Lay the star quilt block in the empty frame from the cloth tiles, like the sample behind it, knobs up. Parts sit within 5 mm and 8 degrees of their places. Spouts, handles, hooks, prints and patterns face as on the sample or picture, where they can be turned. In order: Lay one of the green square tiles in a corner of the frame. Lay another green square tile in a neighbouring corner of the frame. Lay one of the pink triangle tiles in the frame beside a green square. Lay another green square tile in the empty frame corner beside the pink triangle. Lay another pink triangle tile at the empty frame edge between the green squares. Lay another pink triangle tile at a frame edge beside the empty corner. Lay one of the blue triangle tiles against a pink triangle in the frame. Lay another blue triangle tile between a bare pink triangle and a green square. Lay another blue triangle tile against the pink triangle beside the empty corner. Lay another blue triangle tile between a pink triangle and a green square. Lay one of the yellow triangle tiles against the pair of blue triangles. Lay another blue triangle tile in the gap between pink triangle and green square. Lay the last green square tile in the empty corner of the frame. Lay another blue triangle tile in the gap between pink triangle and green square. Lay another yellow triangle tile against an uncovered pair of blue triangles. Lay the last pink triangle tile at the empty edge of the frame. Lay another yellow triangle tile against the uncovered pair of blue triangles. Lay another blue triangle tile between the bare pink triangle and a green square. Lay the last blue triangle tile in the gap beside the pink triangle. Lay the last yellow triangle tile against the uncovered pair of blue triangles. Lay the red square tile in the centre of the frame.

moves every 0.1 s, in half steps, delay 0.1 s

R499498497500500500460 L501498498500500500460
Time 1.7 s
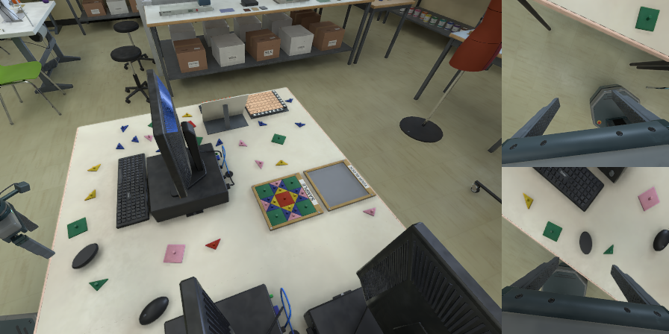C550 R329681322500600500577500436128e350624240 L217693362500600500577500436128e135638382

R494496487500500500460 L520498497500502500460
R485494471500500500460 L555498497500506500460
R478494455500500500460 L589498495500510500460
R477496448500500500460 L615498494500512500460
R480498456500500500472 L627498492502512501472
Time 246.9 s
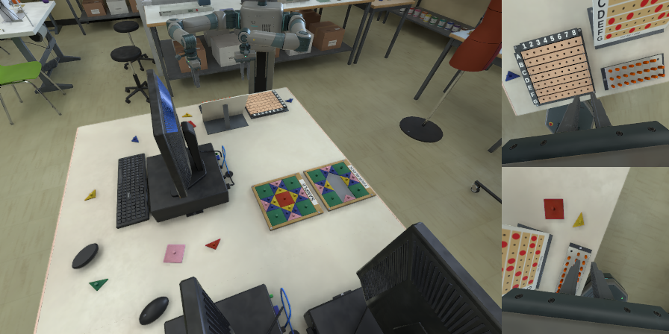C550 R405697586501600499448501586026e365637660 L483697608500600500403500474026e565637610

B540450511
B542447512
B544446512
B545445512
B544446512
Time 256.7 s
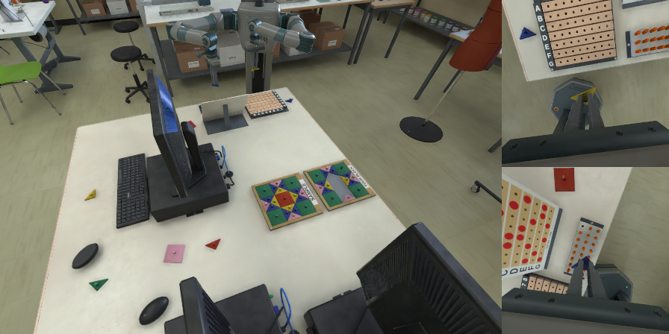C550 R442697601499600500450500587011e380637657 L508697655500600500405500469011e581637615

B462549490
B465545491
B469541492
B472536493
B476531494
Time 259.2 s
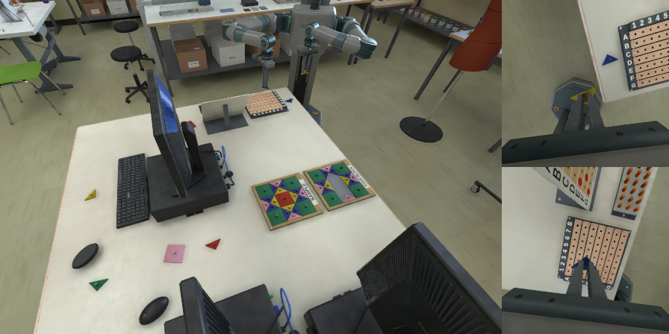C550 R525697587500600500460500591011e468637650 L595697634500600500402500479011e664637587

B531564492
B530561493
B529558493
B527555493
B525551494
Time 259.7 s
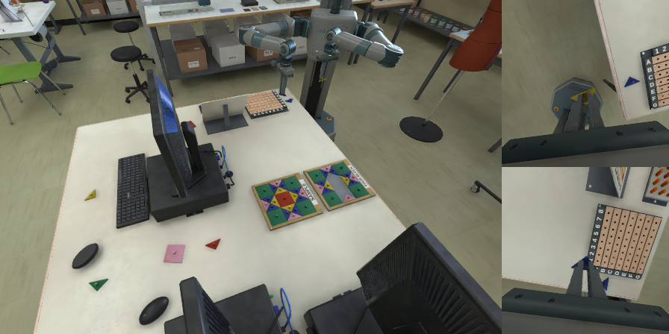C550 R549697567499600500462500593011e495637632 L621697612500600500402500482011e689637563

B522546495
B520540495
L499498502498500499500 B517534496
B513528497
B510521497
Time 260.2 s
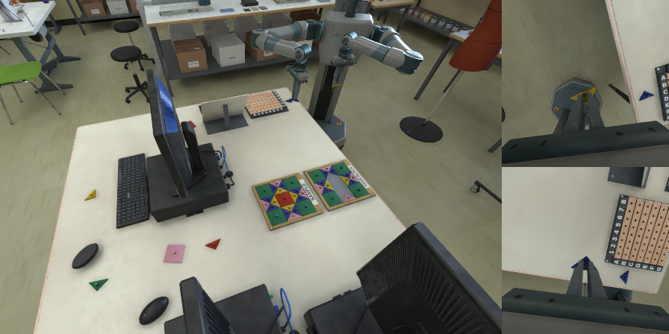C550 R565697554499600500464499593011e511637620 L637697598500600500401500483011e704637548

L500498504 B507514498
hold
B502502500
B506501499
B513502498
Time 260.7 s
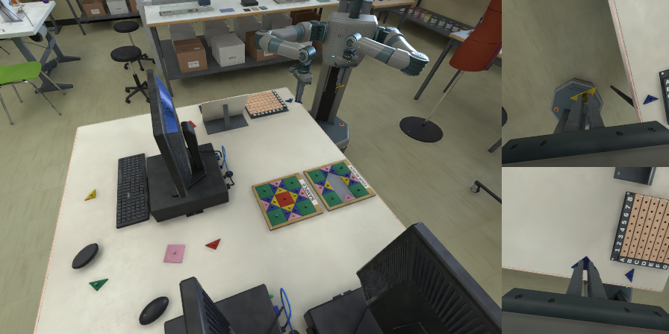C550 R567696552500600500464500593011e514637617 L640697595500600499401500484011e707637544

B519502498
B525503497
B531504496
B536505496
B540505496
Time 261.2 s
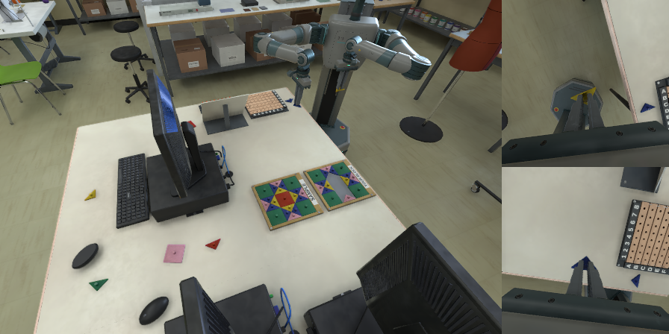C550 R564697538500600500465500594011e512637604 L637697581500600500401500485011e703637529

B544505495
B548506494
B551507494
B554507494
B556507494
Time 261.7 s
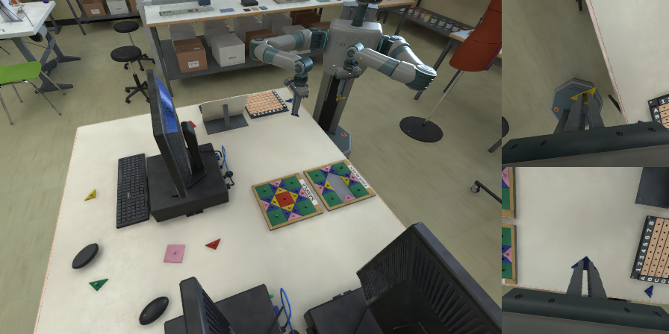C550 R558697514500600500467500594011e507637581 L632697555500600500401500487011e697637503

B557507493
B558507493
B558507493
B558507494
B557507494
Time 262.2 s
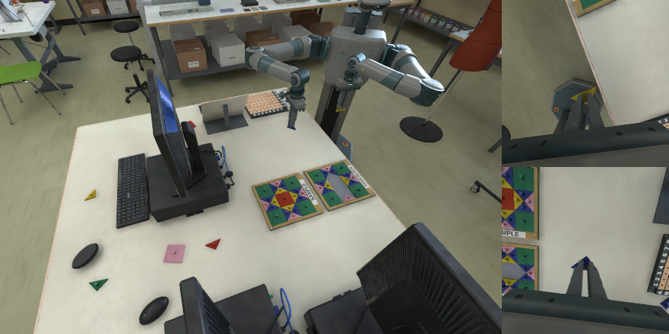C550 R549697486500600500469500595011e500637554 L624697525500600500401500489011e688637471

B555507494
B552507494
B549506494
B545506494
B541505495
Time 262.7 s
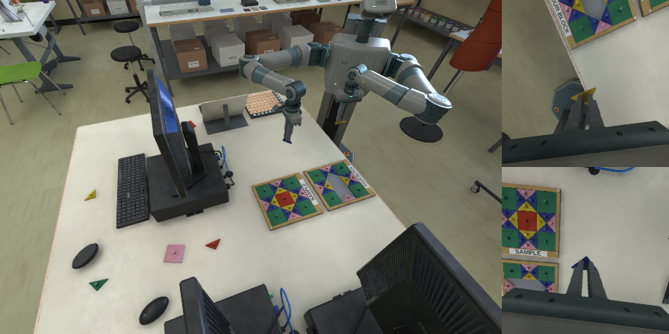C550 R542697461500600500472500596011e494637531 L617697498500600500400500491011e680637443

B537505496
B532504497
B526503497
B520502497
B515502498
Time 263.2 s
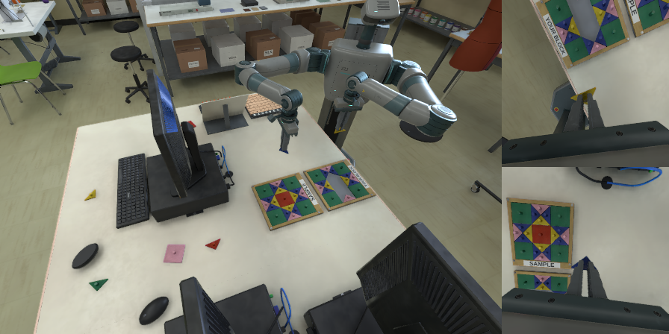C550 R537697446500600500473499596011e490637517 L613697483500600500400500493011e675637427

B509502499
hold
hold
hold
hold
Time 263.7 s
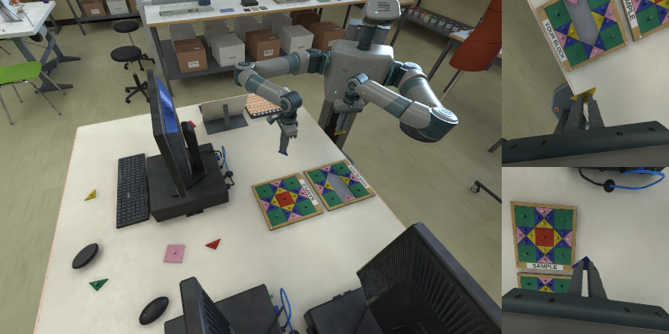C550 R536696445500600500473500596011e490637515 L613697481500600500400500493011e674637424

hold
hold
hold
hold
L497500469
L489502434
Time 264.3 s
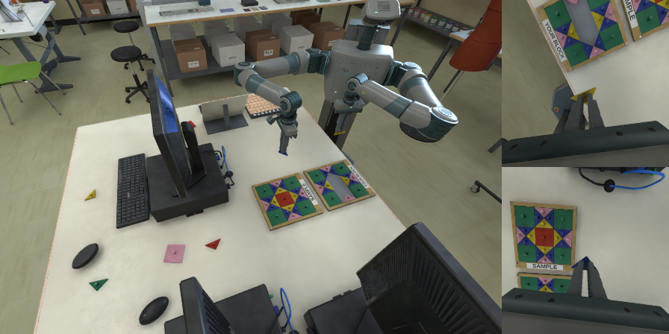C550 R536697444500600500473500596011e490637515 L613697481500600500400500493011e675637424

L485506404
L483510393
L483516391499498502500
L483524393
L483536397
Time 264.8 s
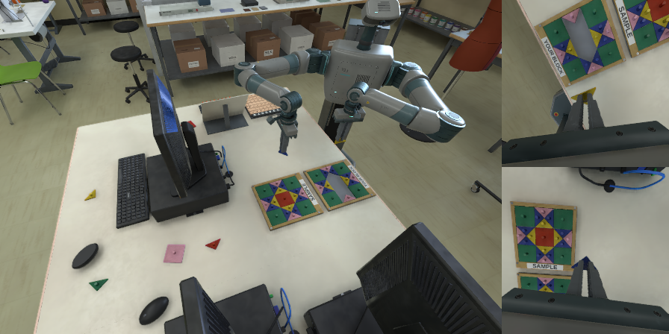C550 R536697444500600500473500596011e490637515 L609699461500600501400500493011e685641423

L483548404
L484564413
L488578425497498501500
L490590441
L495596457
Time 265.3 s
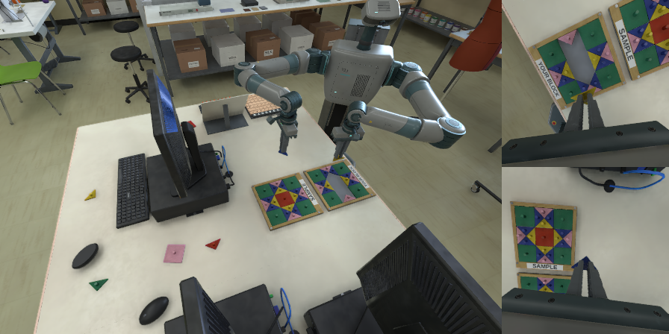C550 R536697444500600500473500596011e490637515 L605712442500600501400500492011e688650422

L497592475
L499580487
L500562496
L500544500
L502524501
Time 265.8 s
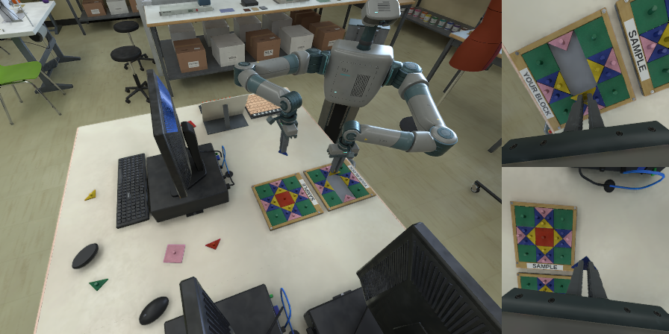C550 R536697444500600500473500596011e490637515 L604729437500600500400500491011e688661423

hold
hold
hold
L501506503500498500500
L501514503
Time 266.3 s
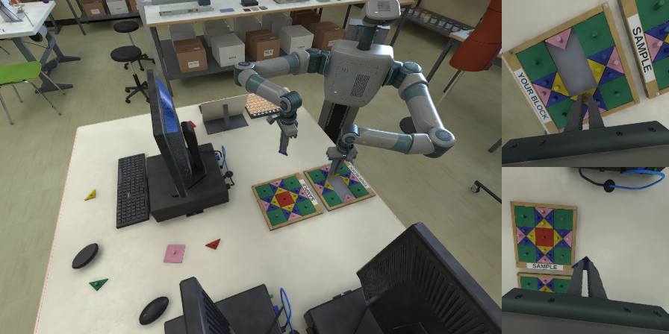C550 R536697444500600500473500596011e490637515 L604731437500600500400500491011e688662424

L500516504e493506502
L500512506
L500504506502500501500
hold
hold
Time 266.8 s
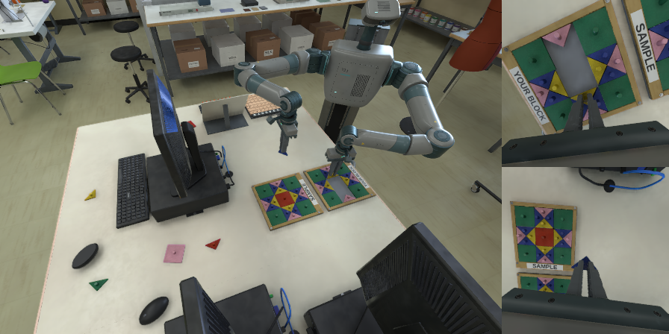C550 R536697444500600500473500596011e490637515 L604734438500600501400500491011e688662424

L502498501500500500500
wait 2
L502500501500500500510
L502500501500500500506
hold
L501498503
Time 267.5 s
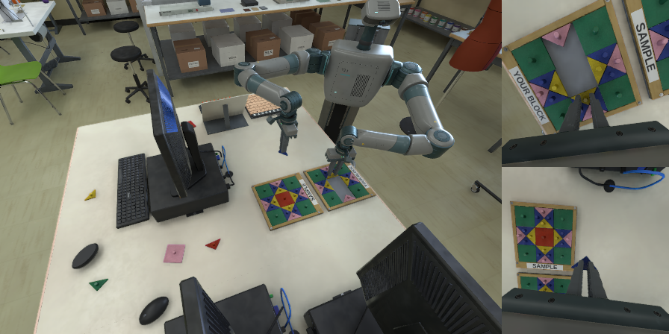C550 R536697444500600500473500596011e490637515 L604734438500600501400500491017e688663424

R519498494 L501484503
R550498480 L502460501
R585498468500498500500 L522436500
R611498456 L556422500
R623498452 L594428501500500500509
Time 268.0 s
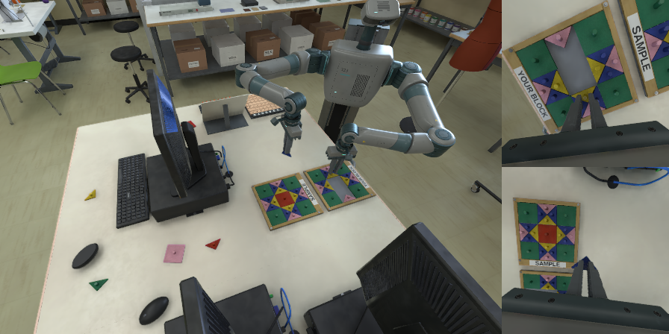C550 R545697441500600500473499596011e495637506 L605728438500600501400500491017e691658423

R628498450498498499500 L621446501
R628502450498496499500 L636470502e631480509
R626504449 L641484500e643486518
R626508449 L643494500e646492527
R626512449498498499500 L643498500e647496536
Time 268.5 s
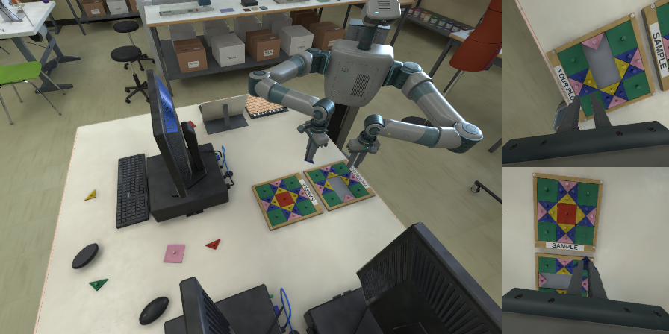C550 R571697430500600501471499596011e513636487 L631719437500600500400500491026e718653425

R625518451e603504426 L642498502e643496545
R623524450498498499500 L640498502e644494554
R621530452498498499500 L640498502e642492564
R616538452 L640500502
R613550455498496499500 L641498500
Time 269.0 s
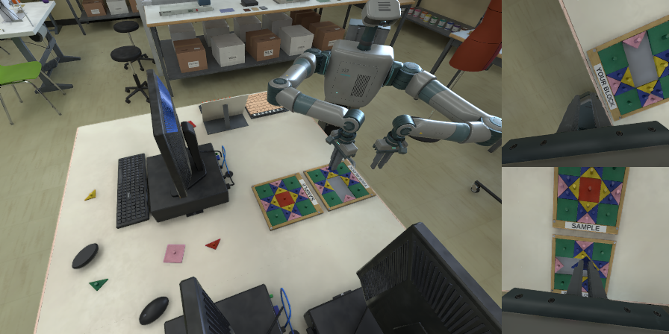C550 R597702419500600501469499595011e535638473 L661719437499600500400499491026e749652437

R605564459 L640498502
R591578464 L632498503
R573592472498498499500 L617498501
R550594480 L587498503
R530588490498498499500 L549498501
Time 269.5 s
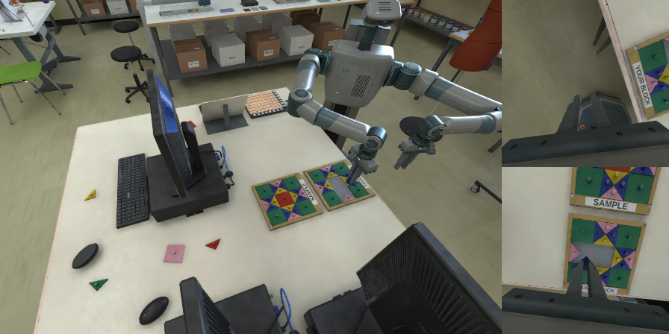C550 R617718411499600501468499595011e554648466 L689719437499600501400500491026e773650457

R512570496498498499500 L518498503
R504554500
R499534502
hold
hold
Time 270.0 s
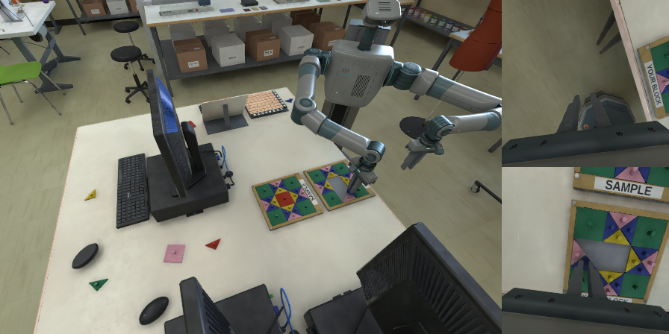C550 R620731409500600500467500594011e556655466 L693719437500600501400500491026e775650459

hold
R499498502
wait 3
R499498504
R496500505 L497498503
hold
hold
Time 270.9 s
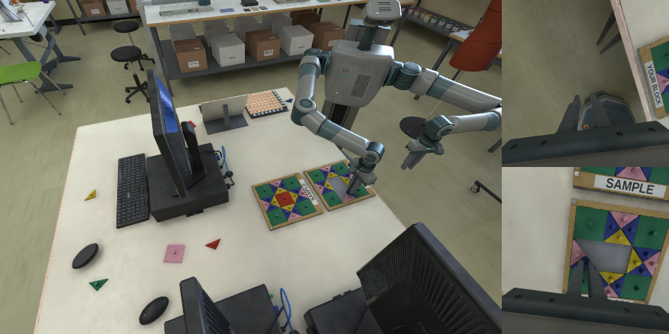C550 R620732410500600500467500594011e556655466 L693719437500600501400500491026e775650459

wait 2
R499500504501498498500
R496504505
R496508505
R499512504
R503512499498500499500
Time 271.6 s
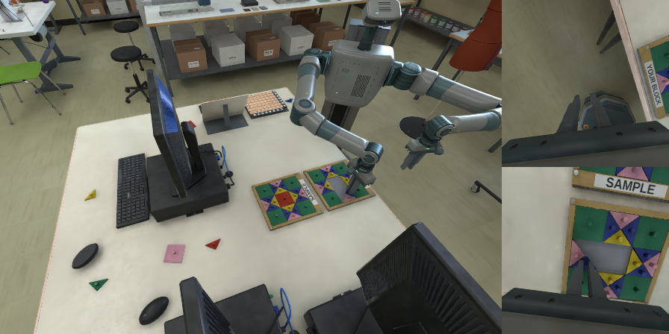C550 R620733410501600500466500594011e555656466 L693719437500600501400500491026e775650458

R508508497
hold
hold
R500498500
hold
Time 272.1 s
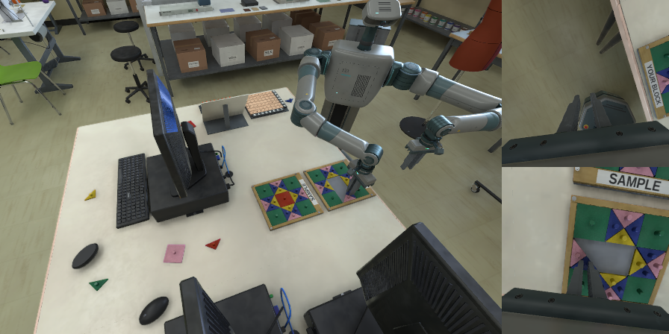C550 R621735409501600500466500594011e557657466 L693719437500600501400500491026e775650458

hold
hold
R499498502500500500510
R499498502500500500506
hold
hold
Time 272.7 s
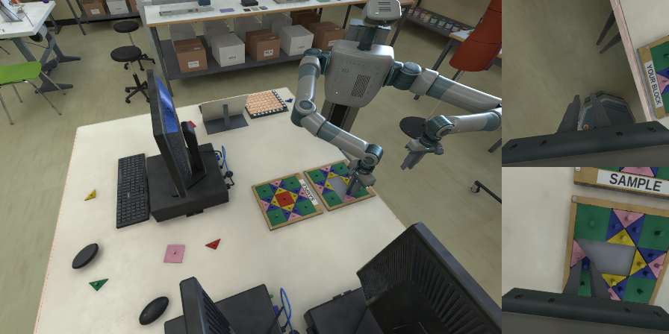C550 R621735409501600500466500594017e557657466 L693719437500600501400500491026e775650458

R499486504
R499468504
R499448502
R499440502
R499436502500500500509
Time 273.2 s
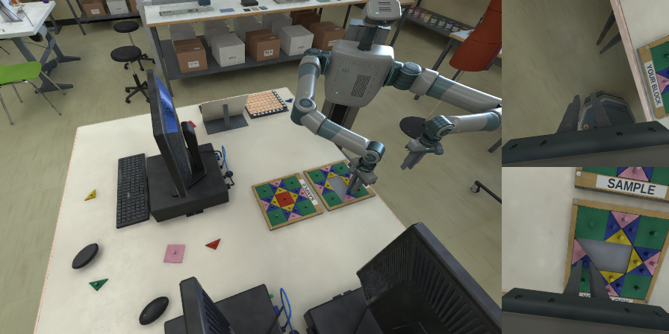C550 R621728409501600500466500594017e556653466 L693719437500600501400500491026e775650458

R499436502
R499446504
R499466504
hold
hold
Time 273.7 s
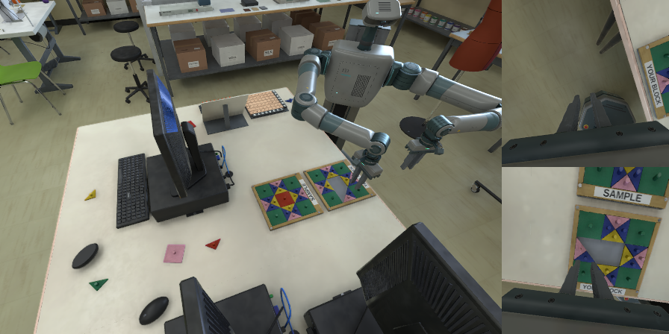C550 R621719409501600500466500594026e556648465 L693719437500600501400500491026e775650458

hold
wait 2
B498500497
B494499489
L499496504 B487497476
B481496464
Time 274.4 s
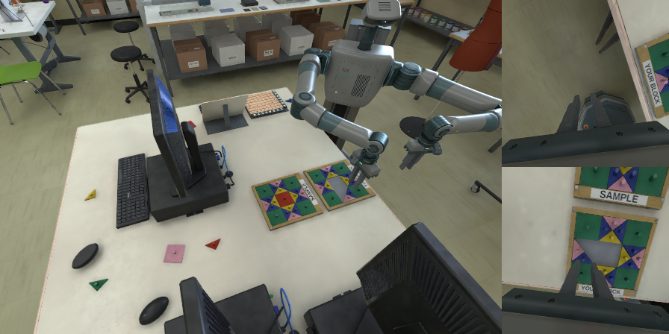C550 R616719412501600500469500595026e553648471 L689719438500600501400500494026e771650457

B474495453
B469494443
B465493434
B462493428
B459493424
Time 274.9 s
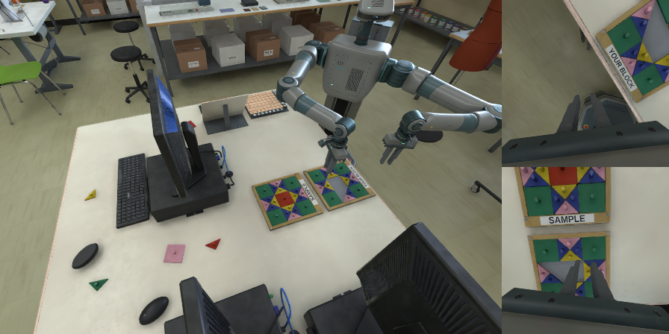C550 R586719439501600500491500600026e538648510 L663719448500600501401500516026e748650448

B458494423
B459494423
B460494425
B462493429
B466494436
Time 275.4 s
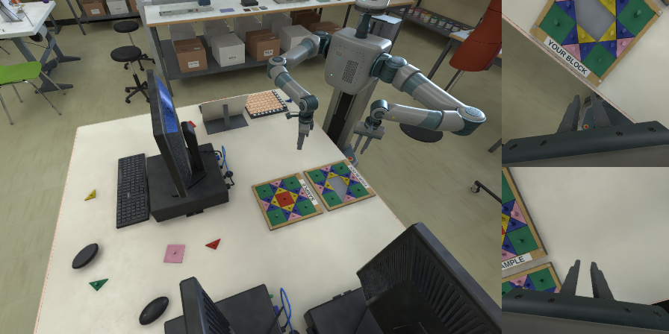C550 R559719481501600499519500598026e532648563 L635719469501600501410500543026e717650445

B471495445
B476495455
B482496467
B489498479
B496499491
